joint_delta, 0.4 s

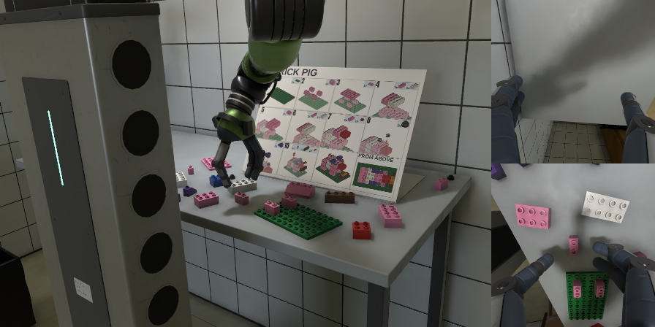R joints -44 -11 86 32 -99 53, 218 -9 803, 0 0 -100, 98 -18 0, 52, tips 0 -35 145, 12 34 147, -12 34 146. L joints 41 32 53 -28 -115 -46, 443 594 942, 0 0 -100, -100 0 0, 126, tips 0 75 145, 12 -74 147, -12 -74 147. Torso joints 786. Base. Camera -496 -613 1138, 74 60 -31, 62 -78 -6

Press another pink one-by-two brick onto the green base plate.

R500503478501525499490t500505500i500495500m500495500 B500500500
